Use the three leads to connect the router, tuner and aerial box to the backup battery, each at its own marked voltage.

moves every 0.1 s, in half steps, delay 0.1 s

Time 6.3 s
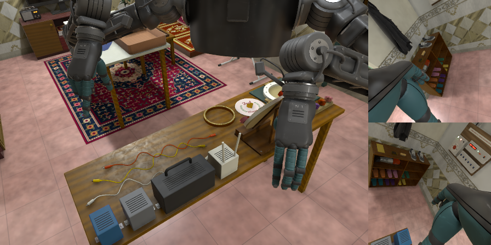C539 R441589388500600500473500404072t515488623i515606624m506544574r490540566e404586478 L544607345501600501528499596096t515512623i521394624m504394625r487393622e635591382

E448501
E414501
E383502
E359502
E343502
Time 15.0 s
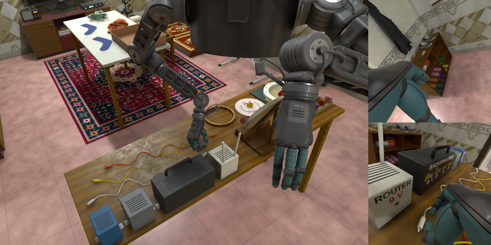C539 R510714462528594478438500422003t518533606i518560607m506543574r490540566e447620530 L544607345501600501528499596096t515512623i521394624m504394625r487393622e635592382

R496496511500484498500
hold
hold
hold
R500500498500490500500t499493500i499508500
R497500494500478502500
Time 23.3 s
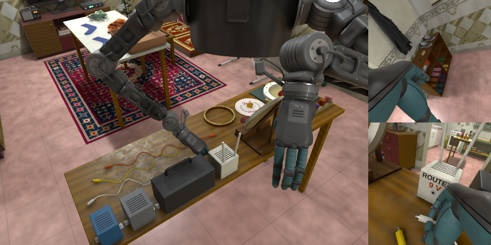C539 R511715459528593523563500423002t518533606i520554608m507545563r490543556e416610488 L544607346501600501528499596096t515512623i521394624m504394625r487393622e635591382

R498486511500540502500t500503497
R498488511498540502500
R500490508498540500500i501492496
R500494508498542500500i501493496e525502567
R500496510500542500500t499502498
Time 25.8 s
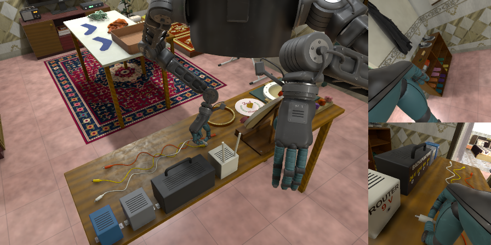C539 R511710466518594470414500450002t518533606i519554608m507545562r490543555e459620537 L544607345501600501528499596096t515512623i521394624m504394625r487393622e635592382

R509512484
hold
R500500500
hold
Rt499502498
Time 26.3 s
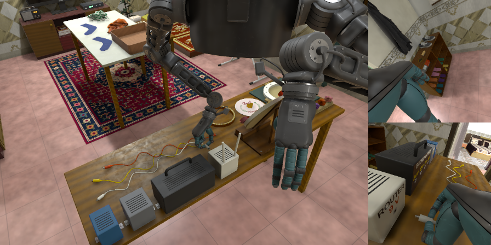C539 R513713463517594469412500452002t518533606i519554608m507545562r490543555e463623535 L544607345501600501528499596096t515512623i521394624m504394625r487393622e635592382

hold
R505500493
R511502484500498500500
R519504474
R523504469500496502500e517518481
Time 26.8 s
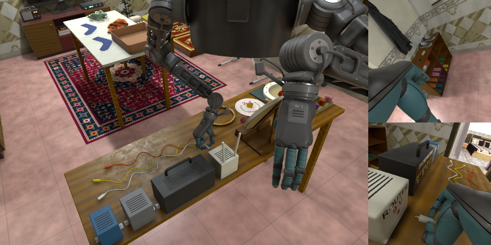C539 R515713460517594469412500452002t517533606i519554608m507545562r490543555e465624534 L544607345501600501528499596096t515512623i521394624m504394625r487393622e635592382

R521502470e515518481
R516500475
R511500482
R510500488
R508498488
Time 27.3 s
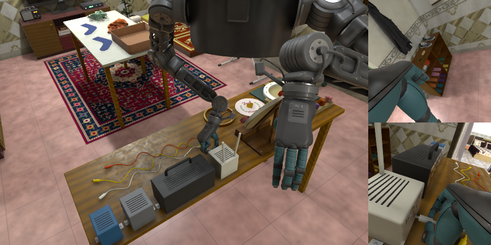C539 R519713455517594470413499450002t517533606i519554608m507545562r490543555e468627531 L544607345501600501528499596096t515512623i521394624m504394625r487393622e635592382

R508498488
R508498488t500504497
R508498488500500498500t500505496i502491495
Rt501506496i502490494
Rt501506496i502488493
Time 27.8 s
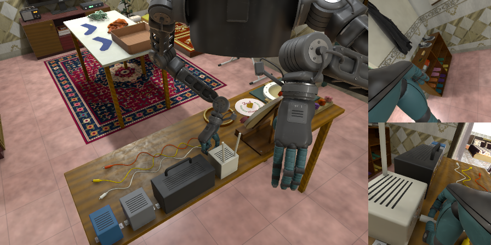C539 R519713454517594470413500451001t516534606i520555609m507545562r490543555e469628530 L544607346500600501528499596096t515512623i521394624m504394625r487393622e635592382

Rt501507495i501487492
Rt501510493i501485490
R510498490t502513491i503482488
R512498486
R515498481t503514491i504482487
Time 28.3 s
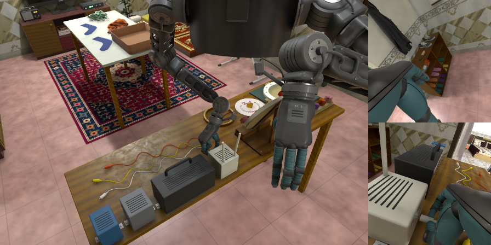C539 R520713453517594470413500451001t516534606i519555608m507545562r490543555e470628530 L544607346500600501528499596096t515512623i521394624m504394625r487393622e635592382

R518496478
R520496476
R518496476
R516496479
hold
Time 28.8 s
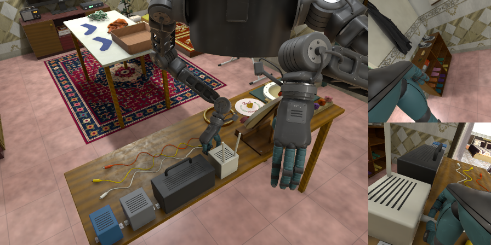C539 R521713452516594471413500451000t515535606i519555608m507545562r490543555e471629529 L544607346500600501528499596096t515512623i521394624m504394625r487393622e635592382

hold
R511496486
R507498493
R502500498
R498500502
R499500504
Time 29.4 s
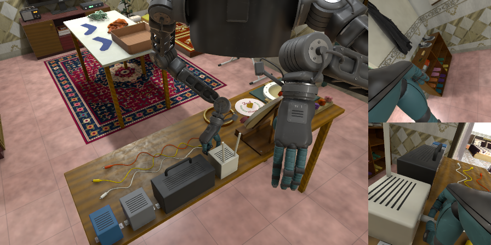C539 R521713453517594470413500451000t517535606i519555608m507545562r490543555e470628530 L544607345501600501528499596096t515512623i521394624m504394625r487393622e635592382

R499500504
Rt501510493i503486491
R499500504t501508495i503489493
Rt501509494i503487492
Rt501511493i503485491
Rt501509494i503488493
R500500502t500503498i501496498
R502500500t500499500i500501500
Rt500496500i500503500
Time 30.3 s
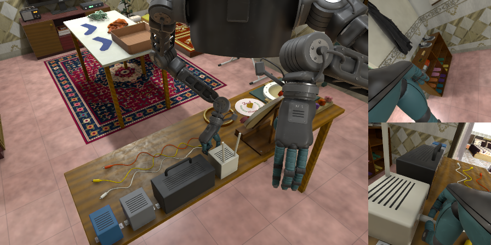C539 R521713453517594470413500450001t518534606i519555609m507545562r490543555e470628530 L544607345501600501528499596096t515512623i521394624m504394625r487393622e635592382

R500500500t500494500i499504499
R497488505t499489500i498513499m500499505r500498504
R494476509500498500500t499495500i498513499m500498507r500497506
R487470519500488500500t500499500i499507500m500499508r500498508
R482474524502476500500m500500506
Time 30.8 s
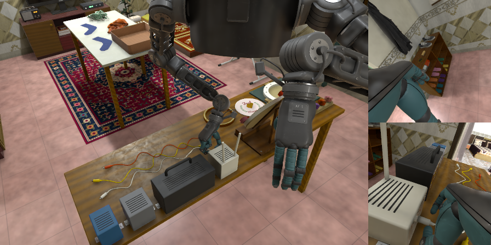C539 R520710454518594470414500449017t517524606i517569608m507544568r490541560e469627531 L544607345501600501528499596096t515512623i521394624m504394625r487393622e635592382

R479482526502466500500i500499500m500500504r500500504
R480490524502462498500i500499500m500500503e420474495
R482496524502460498500
R480498522502460498500r500500501
R480498524502460500500
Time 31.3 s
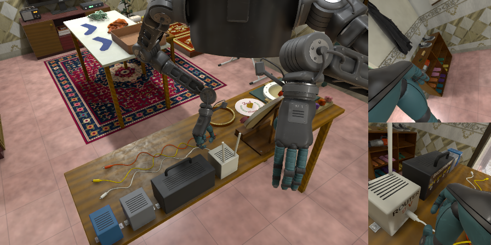C539 R515707461526594478433502426015t517526606i517568608m507544574r490540565e452621532 L544607345501600501528499596096t515512623i521394624m504394625r487393622e635592382

R483498526502460500500
R482500524504460497500
R480502522504460497500
R480500522502460498500
R482502524502460498500
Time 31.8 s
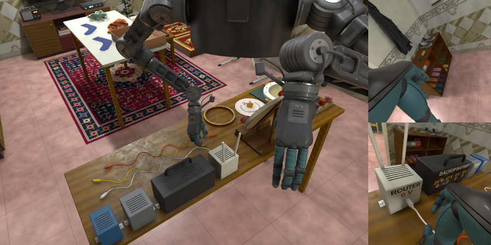C539 R511707467533594491463504407015t517526606i517568608m507544574r490540566e436613528 L544607345501600501528499596096t515512623i521394624m504394625r487393622e635592382

R482508524502460498500
R482516522502460498500
R482526524504460499500
R482532524504462499500
R484532521502466498500
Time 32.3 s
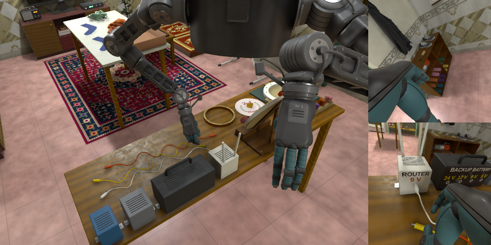C539 R506711474535594507501507400015t517526606i517568608m507544574r490540566e424606521 L544607345501600501528499596096t515512623i521394624m504394625r487393622e635592382

R487526517502472498500
R494516509502484500500
R498506502
hold
R500500500500500500500
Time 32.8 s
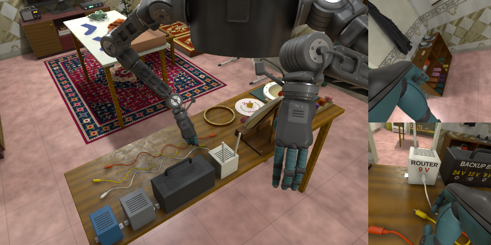C539 R504715477534593512514507401015t517526606i517568608m507544574r490540566e423606519 L544607345501600501528499596096t515512623i521394624m504394625r487393622e635592382

hold
R507504497e502508491
R515510491
R522516486
R522520488
R515520493
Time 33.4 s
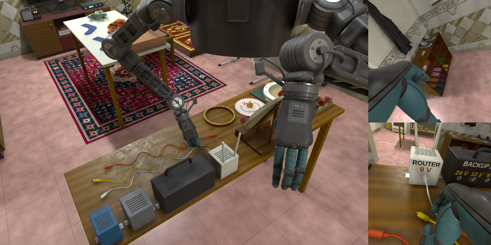C539 R507717475534593512514507401015t517526606i517568608m507544574r490540566e424609518 L544607345501600501528499596096t515512623i521394624m504394625r487393622e635591382

R506522497
R502520498
R500518500
hold
hold
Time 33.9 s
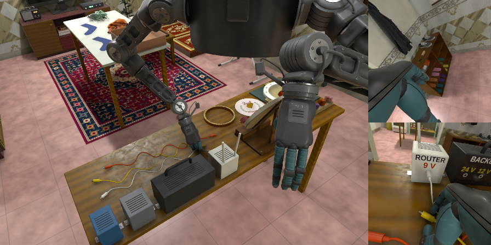C539 R509722474534593512514507401015t517526606i517568608m507544574r490540566e428613518 L544607345501600501528499596096t515512623i521394624m504394625r487393622e635591382

hold
R496504503t500505500i500495500
hold
Ri501495500
R495502505i501495500
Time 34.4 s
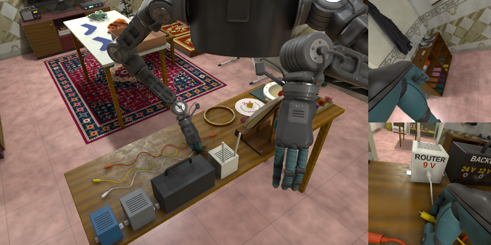C539 R509722474534593511514507401010t517530606i517566608m507544574r490540566e428613518 L544607345501600501528499596096t515512623i521394624m504394625r487393622e635591382

Rt500501500i501495500
Rt500501500i499500500
Rt500502500
Rt500503500
Rt500503500
Rt500503500
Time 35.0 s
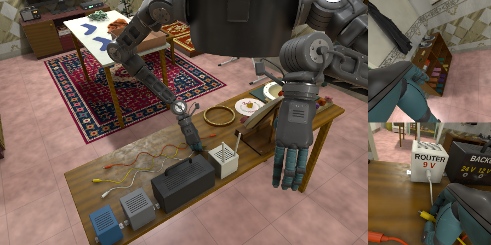C539 R509722474534593511514507401006t517533607i517565608m507544574r490540566e428613518 L544607345501600501528499596096t515512623i521394624m504394625r487393622e635591382

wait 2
Rt500498499i500497499
Rt500502497i501493497m500500498r500500498
R497500505t501507495i502489495m500500497r500500497
Rt501509495i502489495m500500497r500500497
R499500504t500497502i500501502m500500502r500500502
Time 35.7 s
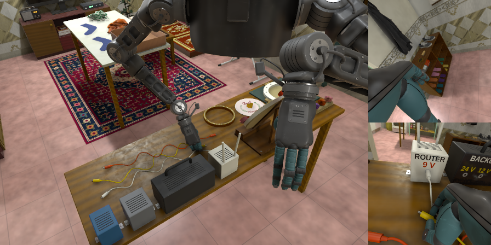C539 R509722474534593511514507401000t518537604i518560606m507544572r490540564e428613518 L544607345501600501528499596096t515512623i521394624m504394625r487393622e635591382

Rt500501500i500497500m500500501r500500501
Rt501506497i501493497m500500498r500501498
Rt501506497i501493497r500500497
R500500500i501494498m500500497r500500497
R500488500i501493497m500500497r500500497
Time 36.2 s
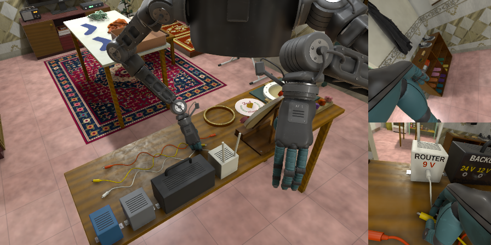C539 R509722474534593512514507401000t518537605i518559607m507544570r490541562e428613518 L544607345501600501528499596096t515512623i521394624m504394625r487393622e635591382

R498476500500502500500t501507497m500500497
R491466494500510500500t501508496i502492496m500500497r500501497
R481464483498520500500t501509496m500500497
R471466475498528500500i502491495m500501498r500501498
R464472470498534502500t501510495i501490495m500501498
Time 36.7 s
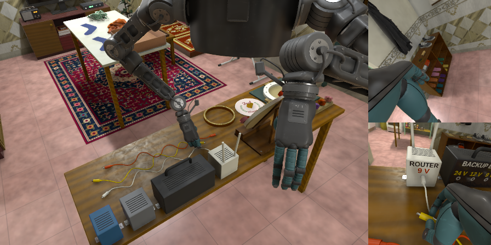C539 R507716473535593509508507401000t518537605i519559607m507544566r490542558e425609519 L544607345501600501528499596096t515512623i521394624m504394625r487393622e635591382

R461480469498538502500
R461486469496538503500r500501499e499494506
R461492469496538503500
R461496467499538504500
R461498469499538504500
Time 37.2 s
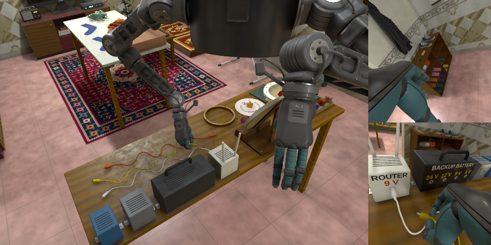C539 R497711465534594496476505403000t518537606i518559607m507545564r490543557e424606521 L544607345501600501528499596096t515512623i521394624m504394625r487393622e635591382

R463498468498538502500
R461500469498538502500
R461500469498538502500
R461498469499538504500
R463496468499538504500
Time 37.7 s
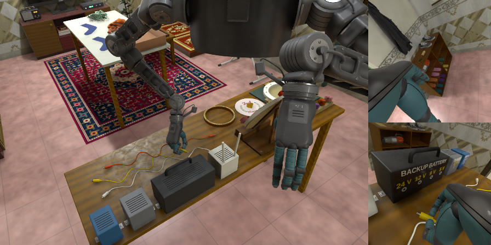C539 R486711455528595484442503418000t518537606i518559607m507545564r490543556e428609524 L544607345501600501528499596096t515512623i521394624m504394625r487393622e635591382

R463494466497538505500
R465494466496536503500e514518497
R472500462498532502500
R484506458498526502500
R499514464500516502500
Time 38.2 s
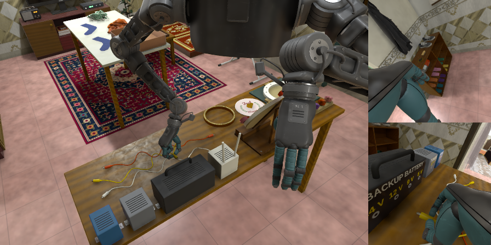C539 R477710446519595475420501440000t518537606i518559607m507545564r490543556e433614523 L544607345501600501528499596096t515512623i521394624m504394625r487393622e635592382

R509516474
R507510484
hold
R500502500
hold
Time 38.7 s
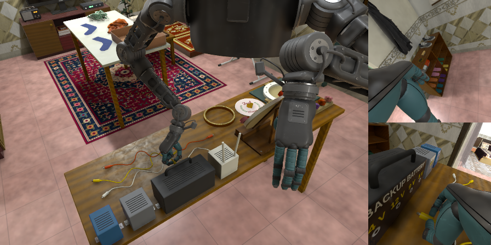C539 R478713441518595474417500444000t518537606i518559607m507545564r490543556e436618522 L544607345501600501528499596096t515512623i521394624m504394625r487393622e635592382

hold
R506500491
R513500481500498500500
R521502470
R522502467500498500500
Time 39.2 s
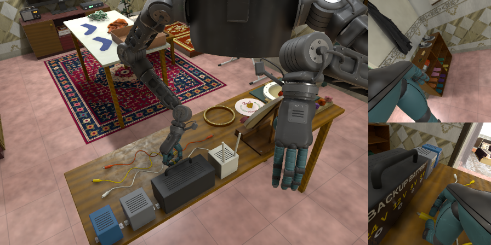C539 R480713439518595475418500443000t518537606i518559607m507545564r490543556e438620521 L544607345501600501528499596096t515512623i521394624m504394625r487393622e635592382

R519502472
R514500479
R509500484
R510498486
R508498486
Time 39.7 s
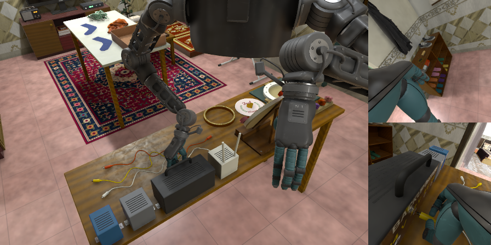C539 R484713433518595475418500443000t518537606i518559607m507545564r490543556e441624519 L544607345501600501528499596096t515512623i521394624m504394625r487393622e635592382

R508498488
R508498490
hold
hold
hold
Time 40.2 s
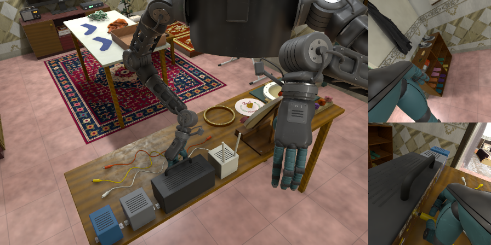C539 R484713432517595475418500443000t517537606i518559608m507545564r490543556e443625518 L544607346501600501528499596096t515512623i521394624m504394625r487393622e635592382

R510498490
R513498485t502514492i503485491m500500499
R515496483t502515491i503484490r500500499
R517496481t503516491
R521496480i503483489
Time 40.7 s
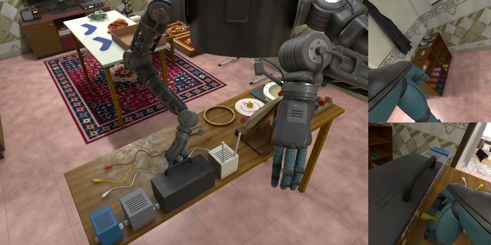C539 R485713431517595475418500443000t515538605i519559608m507545563r490543556e443626518 L544607346500600501528499596096t515512623i521394624m504394625r487393622e635592382

R524496479e506510487
R523496479
hold
hold
hold
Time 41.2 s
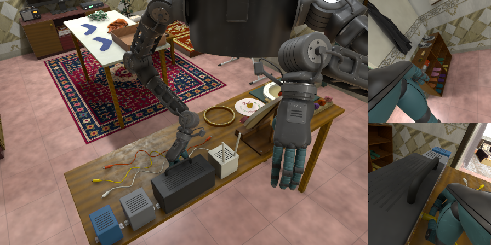C539 R486713430517595475418500443000t513539605i518559608m507545563r490543556e444627516 L544607346500600501528499596096t515512623i521394624m504394625r487393622e635592382

R510496490
R507498495
R502500500
R498500502500498500500
R499500504
Ri503484490
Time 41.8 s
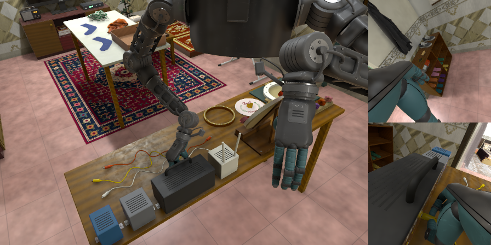C539 R485713430518595475418500443000t515538605i518559608m507545563r490543556e443626517 L544607345501600501528499596096t515512623i521394624m504394625r487393622e635592382

R499500504
hold
hold
hold
R504498497
R509496492
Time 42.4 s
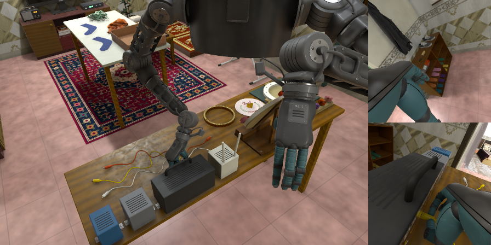C539 R485713430518595475418500442000t516538605i520559608m507545563r490543556e443626517 L544607345501600501528499596096t515512623i521394624m504394625r487393622e635592382

R512496488
R515494483
R519494480
R522492477
hold
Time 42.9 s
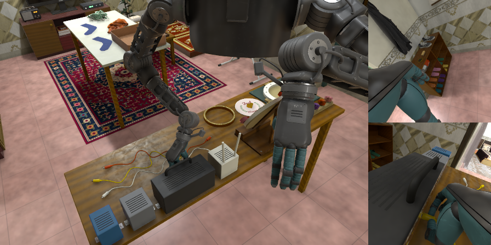C539 R485713430517596476418500443000t514539605i520559608m507545563r490543556e444627516 L544607346500600501528499596096t515512623i521394624m504394625r487393622e635592382

hold
hold
R513496485
R507498493
R502498500
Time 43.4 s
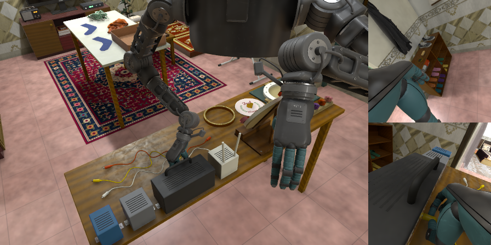C539 R486713430517595476418500443000t513539605i520559609m507545563r490543556e444627516 L544607346500600501528499596096t515512623i521394624m504394625r487393622e635592382

R499500504
R497500505
R497500505
hold
hold
R500500502t502508496i501491495
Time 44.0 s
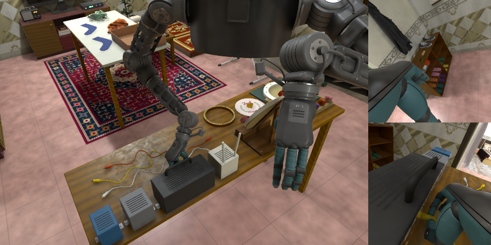C539 R485713430518595475418500442000t516539606i520559609m507545563r490543556e443625517 L544607345501600501528499596096t515512623i521394624m504394625r487393622e635592382

R502500500t499500500i500499500
Rt500498500i500502500
R502498498t500495501i499504500
R498488502t500490500i499510499m500499503r500499502
R494476511500498500500t501490500i498509499m500499506r500498506
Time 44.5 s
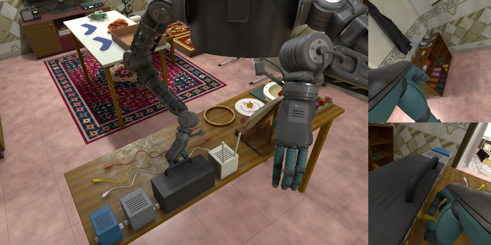C539 R485713430518595475418500442002t515536606i520561609m507545563r490543556e443626517 L544607345501600501528499596096t515512623i521394624m504394625r487393622e635592382

R499472525500486500500t501493500i498504499m500500506r500498508
R509476535500474500500m500500506r500498506e455462509
R518484539500466498500t501499500m499500505r500499504
R520492539500462498500m499500504
R522498539500460498500r500500502
